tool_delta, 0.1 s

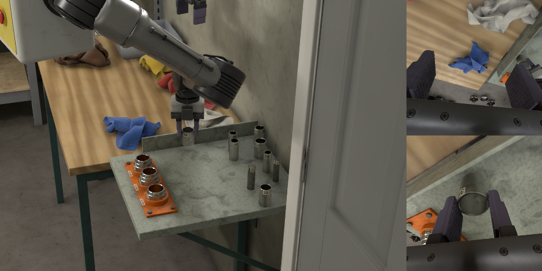R -38 979 1735, 0 100 0, 100 0 -1, 37. L -33 728 2023, 0 100 0, 51 0 -86, 94. Camera 1057, 0 50 87, 100 -1 0

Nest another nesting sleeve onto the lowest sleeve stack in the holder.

R490497494500500502489 L500500500
